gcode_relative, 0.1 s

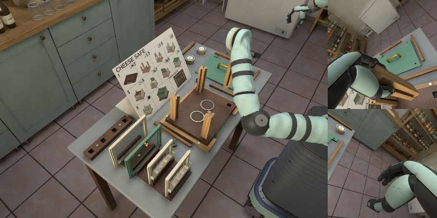R 460 -343 277, 0 1 -100, 91 -42 0, 41, tips 13 13 104, 20 66 105, 5 66 105. L 565 133 273, 1 0 -100, -40 92 0, 23, tips 13 -22 104, 20 -57 106, 5 -58 105. Base. Camera 312 955 917, 39 -52 -76, -80 -60 0

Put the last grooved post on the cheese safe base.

T1 G91 G1 X0.0 Y0.0 Z0.0 A0.0 B0.0 C0.0 S40.9
T2 G91 G1 X-7.7 Y-0.2 Z-19.2 A0.0 B-0.2 C-5.0 S8.1
